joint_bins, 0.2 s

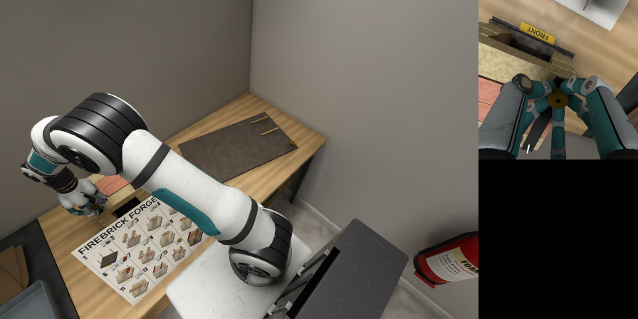R joints -26 42 88 0 50 -33, 599 269 179, 0 -1 -100, 50 86 -1, 21, tips 0 -19 146, 17 -6 145, 11 15 146, -10 14 146, -17 -6 145. Torso joints 781. Base. Camera -3 137 899, 43 -43 -79, -70 -71 0

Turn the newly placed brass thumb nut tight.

128 128 128 129 128 208 10 128 128 128 128 128 128 128 128 128 128 128 128 128 128 128 128 128 128 128
